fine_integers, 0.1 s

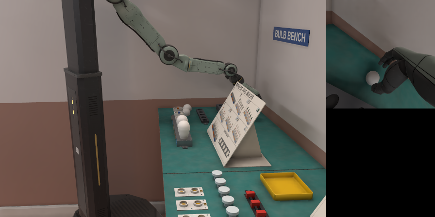R 721 -314 72, 0 0 -100, 87 -49 0, 72, tips 19 11 149, 31 102 150, 8 101 150, -13 49 80. Base. Camera -605 -1590 593, 49 82 -28, 86 -52 -2
72144,-31395,7171,-27071,-15937,63,7166,1927,1072,14878,3059,10153,15004,810,10142,14969,-1335,4862,7971,0,0,0

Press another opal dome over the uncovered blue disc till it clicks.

72123,-31452,7171,-27101,-15944,27,7204,1939,1043,14879,3056,10168,15004,806,10156,14972,-1334,4861,7980,-16,1,1
